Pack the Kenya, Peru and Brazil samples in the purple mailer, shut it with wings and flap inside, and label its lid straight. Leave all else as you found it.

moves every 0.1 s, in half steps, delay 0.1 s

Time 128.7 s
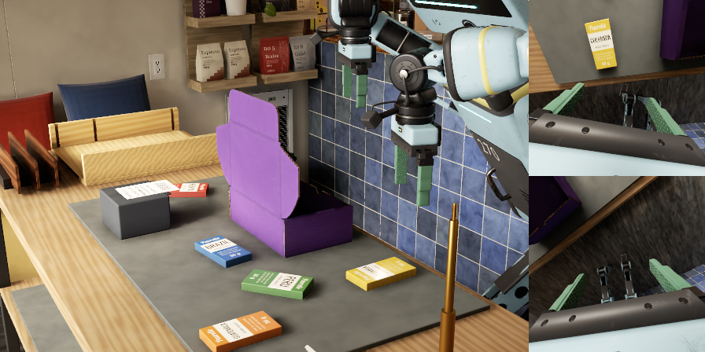C518 R547590656500600500486500599110e558551731 L561611556500600500485500599110e625544515

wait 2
L501498496
L503496492500498500500
L504496488499496502500
L506494482500494503500
L507492478500494503500e525502491
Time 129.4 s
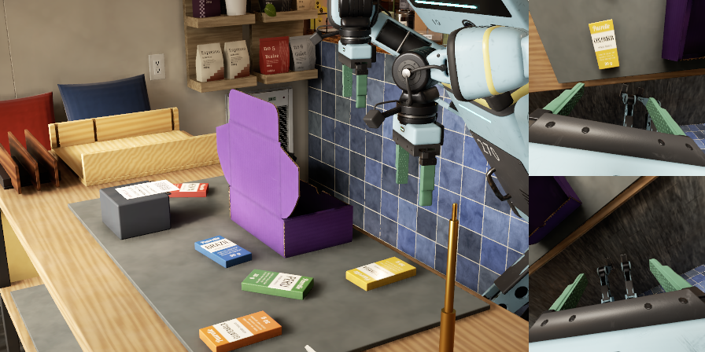C518 R547590656500600500486500599110e558551731 L562610553499600500483500598110e628545514

L508490473499492504500e528500494
L512490471499490504500e533504490
L515490468499490504500e535512487
L517490465501490506500e538514487
L518490464502488504500e540518485
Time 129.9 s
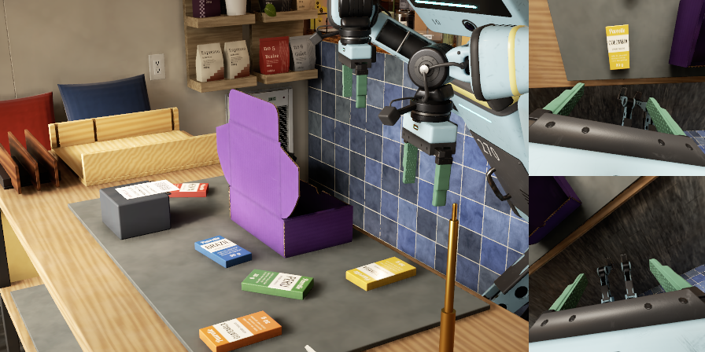C518 R547590656500600500486500599110e558551731 L565607545494600500475498597110e637547511

L520492465502488504500e541522484
L519494466503488505500e541526484
L520496468503488505500e541530484
L522500469503490505500e541534484
L521502473505490507500e538540484
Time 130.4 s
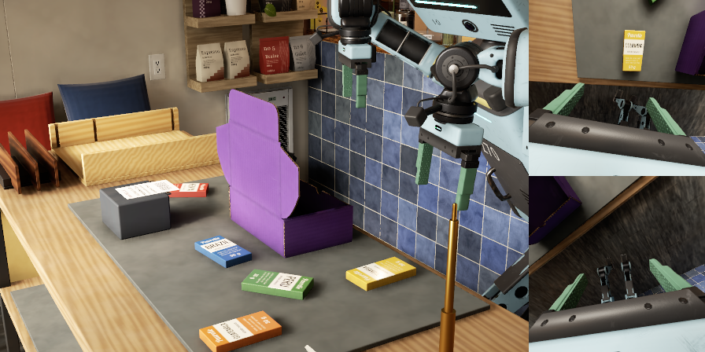C518 R547590656500600500486500599110e558551731 L571606536489599503465493593110e648555506

L520504478506492505500e534544483
L518508481509492505500e528548484
L515510487509494505500
L511510493508496506500
L508512499506500505500
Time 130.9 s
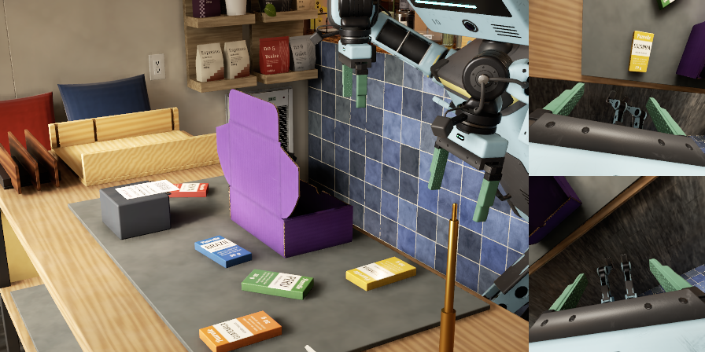C518 R547590656500600500486500599110e558551731 L575608532483598510460484590110e656569502

L503512505508502503500e500554487
L499512512508502503500e490558487
L493512515506504505500e486554489
L492512519505508504500e480552490
L489508524505510504500e471548492
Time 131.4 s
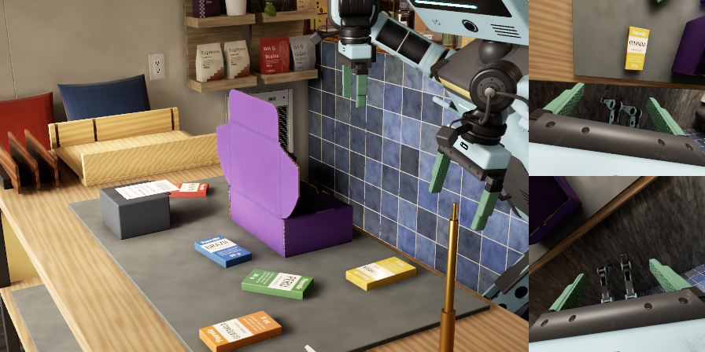C518 R547590656500600500486500599110e558551731 L574611536480597517464477590110e653583499

L485506529503510505500e464544494
Re500500500 L482502529501510506500e460538496
L482498532499512504500e454532497
L480494535496514505500e450520499
L480496535496514505500e450514502
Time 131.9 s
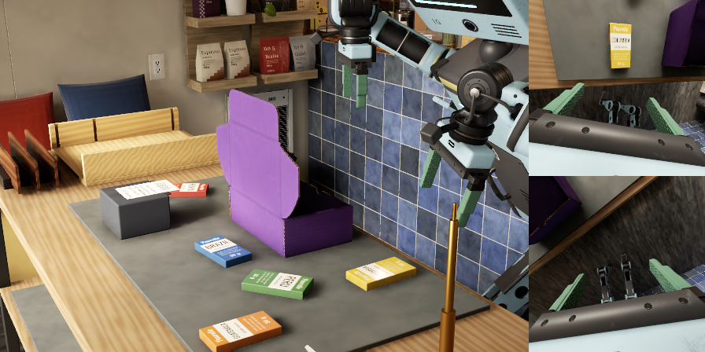C518 R547590656500600500486500599110e558551731 L570611544478596519475476594110e642592498

L480492535493514505500e453508501
L483488535493514505500e451506505
L484486533491514505500e452498506
L485488532491514505500e453496509
L485484529489512507500e454492510
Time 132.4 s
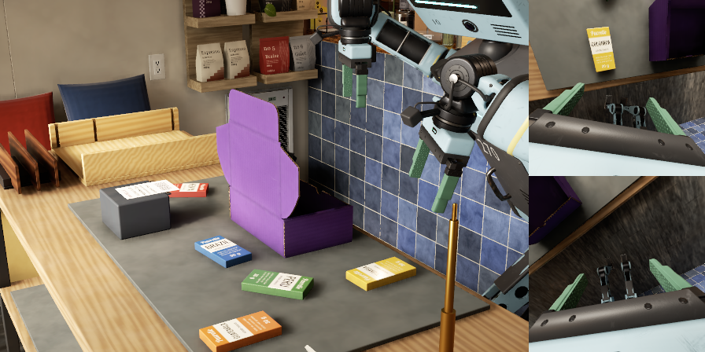C518 R547590656500600500486500599110e558551731 L565608553475596515489482598110e629593500

L486484527488512506500e457486509
L489484524489510504500e463484509
L490486523489508504500e468480508
L492486519489508504500e470482509
L494486518491508505500e475484509
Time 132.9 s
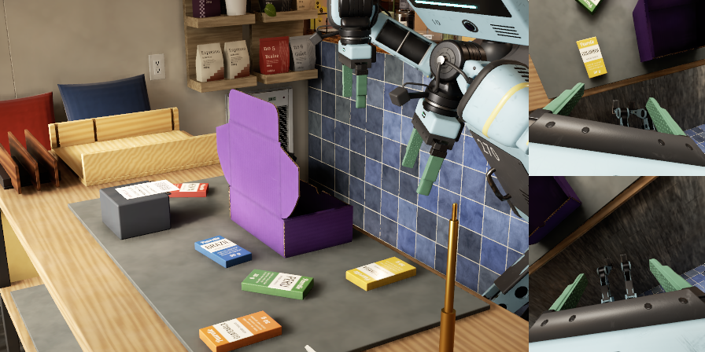C518 R547590656500600500486500599110e558551731 L562604560472596507498492600110e619588502

L495488516492506504500e479484507
L496490512492504504500e482486506
L495492509493504502500e488488503
L498494506496504502500
L499496504496502502500
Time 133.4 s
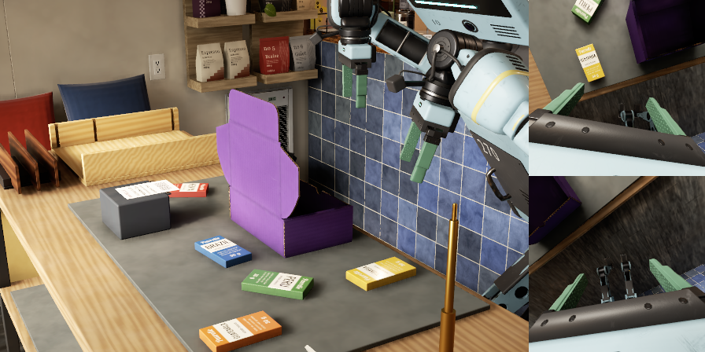C518 R547590656500600500486500599110e558551731 L561601563469595502503499600110e615585504

L499498502
hold
hold
hold
B505502504
B516506516
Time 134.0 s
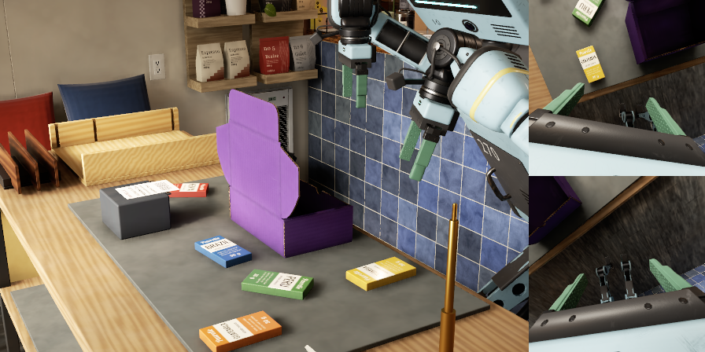C518 R547590656500600500486500599110e557551730 L561601563469595501503500600110e614585504

B530511530
B543515542
B550519549
B551519550
B545517545
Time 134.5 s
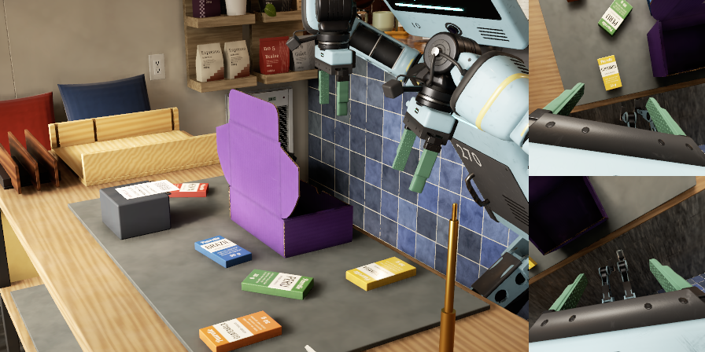C518 R529590631500600500473500596110e525551703 L554601541469595496490500599110e616585487

B535513535
B520507520
hold
hold
hold
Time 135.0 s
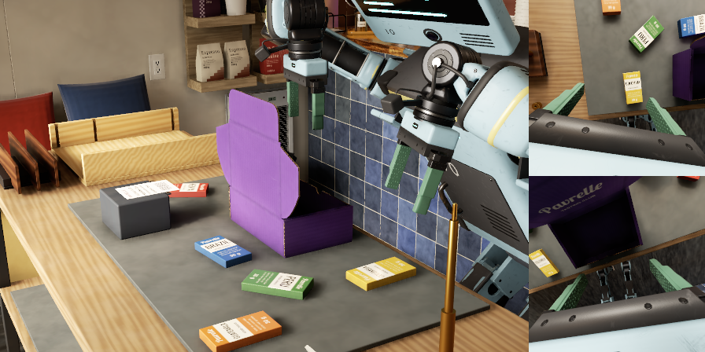C518 R519590613500600500464500593110e512551689 L552601525470595494481500598110e617585480

L500500500
hold
hold
hold
R474512530500504500472 L464510500499510494472
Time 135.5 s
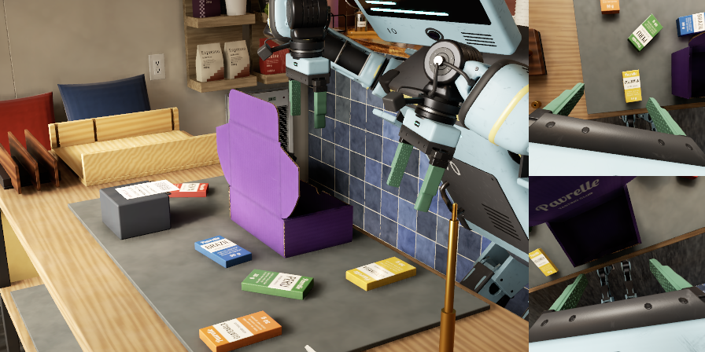C518 R519590614500600500464500593110e512551689 L552601526470595494481500598110e617585480

R443526560500510500500 L424522499501520488500e440502511
R419536581500514500500 L395532501501528483500e421496519
R411540590500514500500 L384534498499532482500e409500528
R409540594500516500500 L380536497499534482500e402498537
R407542590502516501500 L379538502501534483500e403490546
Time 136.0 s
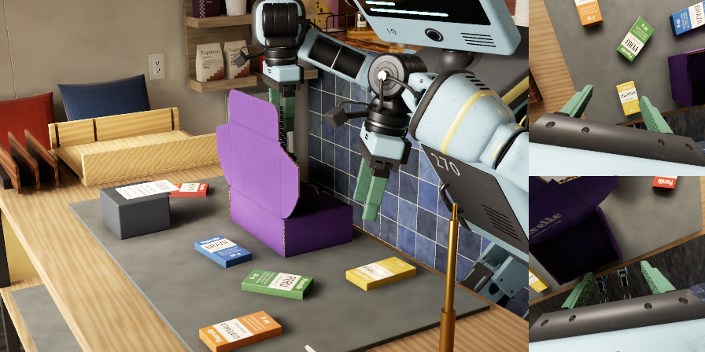C518 R501598632500600499474501597082e512562709 L529608526482598500503501600082e596585487

R400546579502516501500e507536549 L385546511498534483500e401492555
R394550567500518500500e502532530 L395556524495534483500e400504566
R386552551500518500500e494528508 L416556533496530486500e415510563
R382556540502518501500e486528486 L440552531496524489500e437512555
R380556530500518503500e479522468 L468528518497514495500
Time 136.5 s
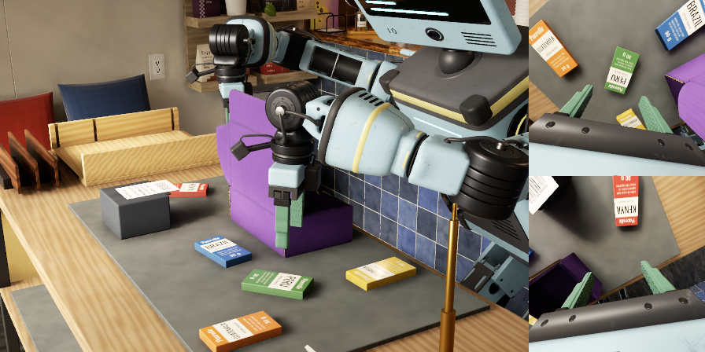C518 R473611650501600500490500599082e512571714 L503622531498600501532500595082e572585503

R384554528500516503500 L489510507
R403546523500514503500
R424534516500510503500
R457518507500506503500
hold
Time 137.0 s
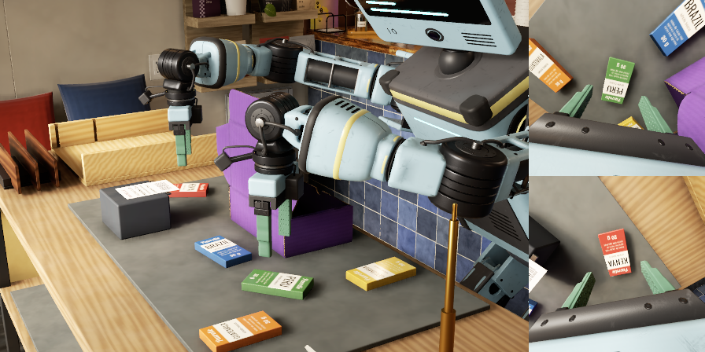C518 R447624657501600500503500600082e507576705 L500624533500600500536500593082e571586504

hold
hold
hold
hold
L501528498
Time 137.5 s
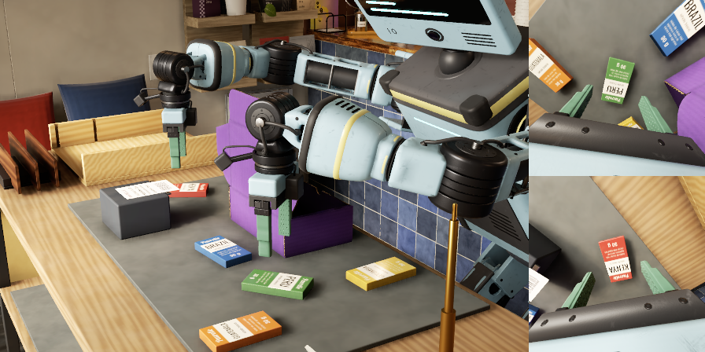C518 R447624657500600500503500600082e507576705 L500624533500600500536500593082e571586504

L503554500
L504568498
L504564498
L503558500
L502548501
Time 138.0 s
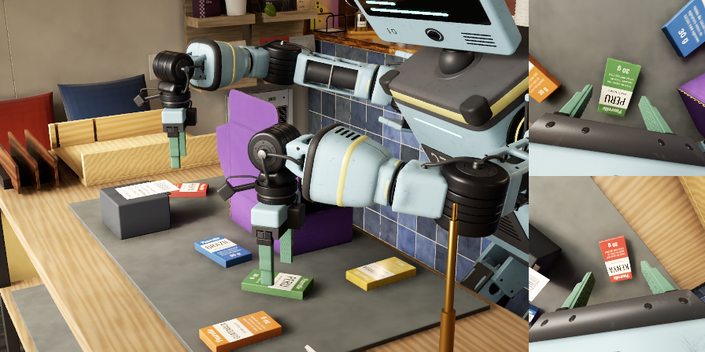C518 R447623657500600500503500600082e507576705 L501640533500600500536500593082e572594502

L500532500e500510500
L498520499e500502500
hold
L500506500
hold
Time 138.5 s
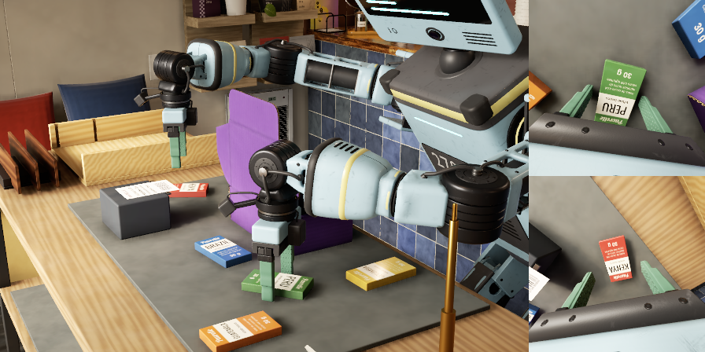C518 R447623657500600500503500600082e507576705 L501644533500600499536501593082e573595502

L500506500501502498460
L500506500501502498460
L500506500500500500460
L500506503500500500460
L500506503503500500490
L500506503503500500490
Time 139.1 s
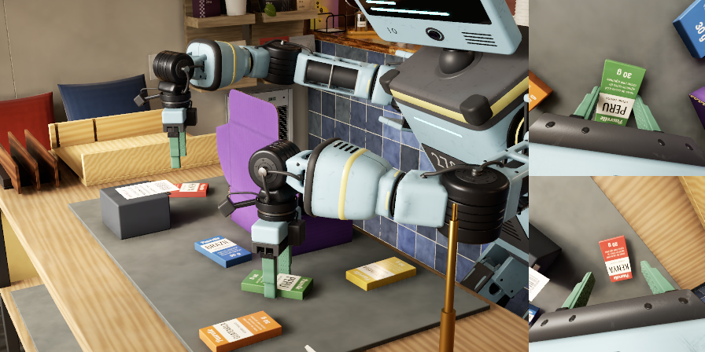C518 R447623657500600500503500600082e507576705 L501644532500600499537501593056e572595502

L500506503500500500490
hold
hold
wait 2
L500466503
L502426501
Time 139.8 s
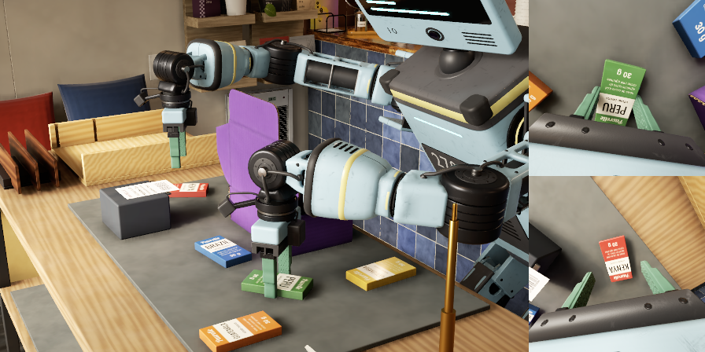C518 R447624657500600500503500600082e507576705 L501642533500600500537500593056e572594502

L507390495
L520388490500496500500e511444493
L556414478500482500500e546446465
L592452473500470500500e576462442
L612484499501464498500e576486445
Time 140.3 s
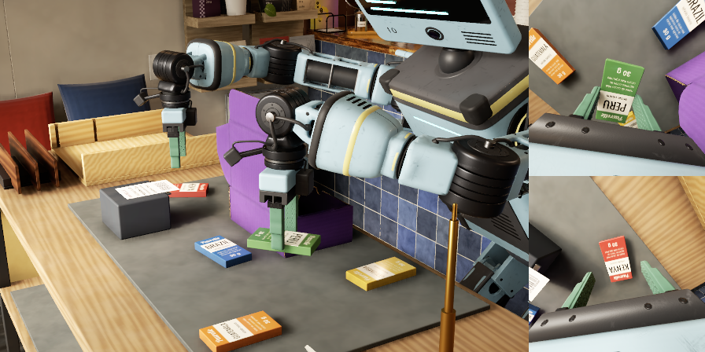C518 R447624657500600500503500600082e507576705 L509619529499600499528501596057e581582496

L610494541501466498500e562494460
L596502575500466497500
L574502596501466496500
L539502612502466497500
L505502621501466498500
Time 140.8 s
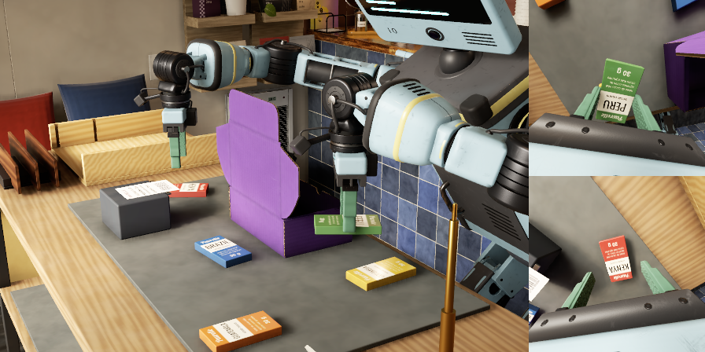C518 R447623657500600500503500600082e507576705 L534618545500600499497501600056e585580493

L469504621501468498500e417480567
L444504611503472500500
L432502607502474501500
L430502605502474501500
L430504608502474501500
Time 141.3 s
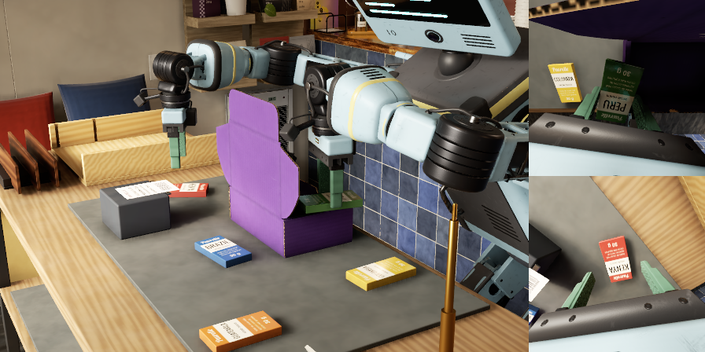C518 R447623657500600500503500600082e507576705 L522618575501600500470500595056e563576515

L433504602502476501500
L443502582499480502500
L457502561499486502500e474492566
L477502533502492501500e487492536
hold
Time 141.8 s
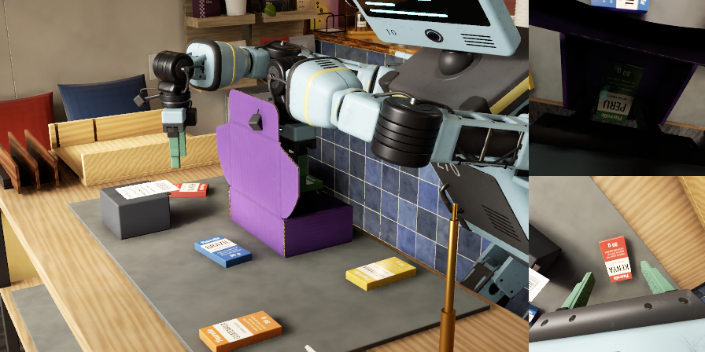C518 R447623657499600500503500600082e507575705 L508619598500600500453501588056e553575535

hold
hold
R503524500 L497532498
R507550501 L494566495
R506566502 L492582494
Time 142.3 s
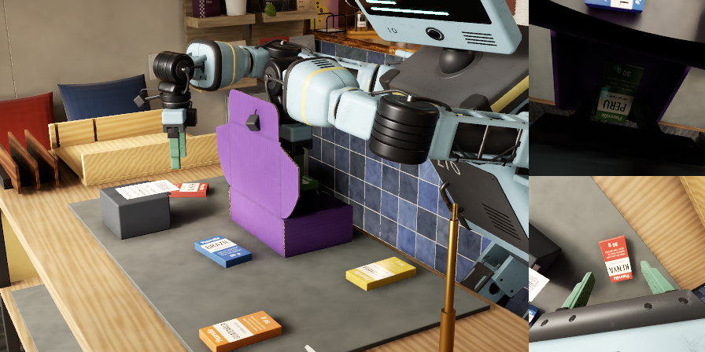C518 R448627657500600500503500600082e507578706 L508624597500600500453500588056e552579534

R504562501 L494576495
R504556501 L498568496
R503548500 L498556499
R500534500 L500536500e499512502
R500520500 L500518500
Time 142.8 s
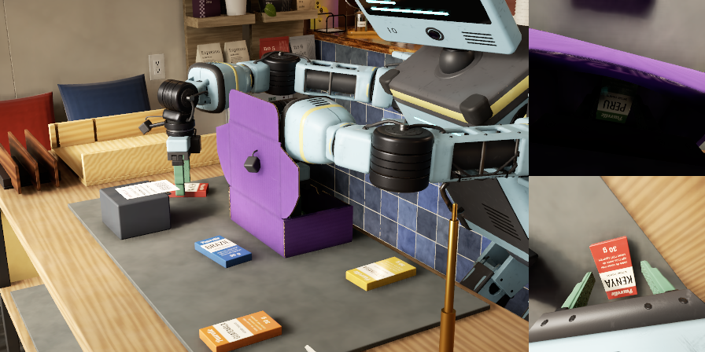C518 R449642657500600500503500600082e507584708 L507641596500600500453500588057e552587533

hold
hold
hold
R500506500501500498460 L500516500500500500526
R500506500501500498460
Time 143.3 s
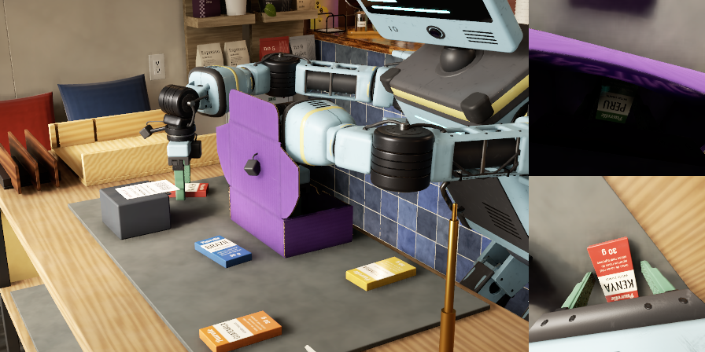C518 R449643657499600500504500600077e507584708 L507641596500600500453500588057e552587533

R499506502501498498460
R499506504501500498460
R499506504500500500490
R500506503500500500490
R500506503501500498490
hold
